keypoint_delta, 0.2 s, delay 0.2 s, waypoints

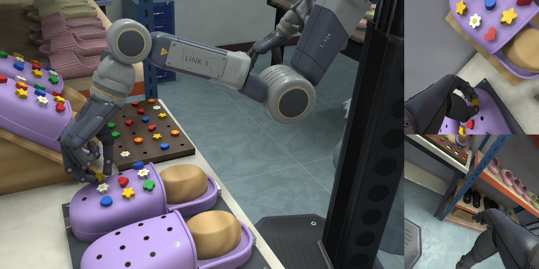R 201 511 1245, 0 100 0, -100 0 -9, 96, tips 15 -12 123, 21 106 124, 4 106 125, -13 107 122, -28 104 102. L -180 433 596, 21 97 -9, 91 -16 37, 12, tips 15 -32 125, 24 -58 125, 7 -59 125, -10 -42 57, -21 -42 52. Base. Camera 523, 0 51 86, 100 -1 0

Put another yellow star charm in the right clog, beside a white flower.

R499500500502500500502501500 L501503500506499503494501498t500504500i500496500m500496500r500499498l499500500 B500500500
